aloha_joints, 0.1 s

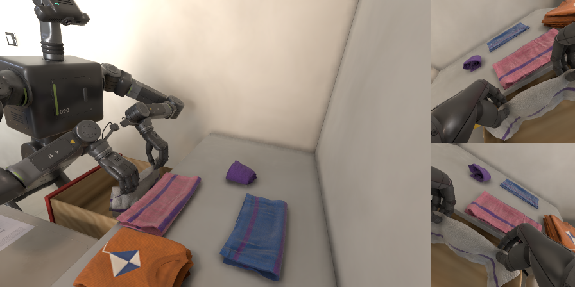R joints 50 38 -66 134 26 -90 76, 382 -65 826, -1 17 -99, 100 9 0, 5, tips 17 39 124, 21 59 126, 4 58 126, -13 52 122, -28 53 109. L joints 59 44 -78 139 25 -93 93, 369 100 825, 2 -16 -99, -100 -8 0, 2, tips 16 -41 122, 20 -59 126, 4 -58 125, -13 -54 122, -28 -55 109. Torso joints 239. Base. Camera 875 -593 1304, -32 86 -40, 92 38 9
[1.033, 0.769, -1.353, 2.424, 0.440, -1.622, 1.625, 0.03, 0.016, -0.041, 0.122, 0.020, -0.059, 0.126, 0.004, -0.058, 0.125, -0.013, -0.054, 0.122, -0.028, -0.055, 0.109, 0.877, 0.657, -1.150, 2.339, 0.448, -1.579, 1.332, 0.05, 0.017, 0.039, 0.124, 0.021, 0.059, 0.126, 0.004, 0.058, 0.126, -0.013, 0.052, 0.122, -0.028, 0.053, 0.109, 0.239, 0.000, 0.000, 0.000]

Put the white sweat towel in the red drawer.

[1.017, 0.772, -1.356, 2.432, 0.449, -1.624, 1.632, 0.00, 0.017, -0.058, 0.115, 0.020, -0.045, 0.120, 0.004, -0.054, 0.123, -0.013, -0.054, 0.121, -0.028, -0.055, 0.109, 0.864, 0.656, -1.160, 2.349, 0.444, -1.595, 1.338, 0.00, 0.016, 0.047, 0.121, 0.021, 0.053, 0.124, 0.004, 0.054, 0.124, -0.013, 0.052, 0.122, -0.028, 0.053, 0.109, 0.239, 0.000, 0.000, 0.000]
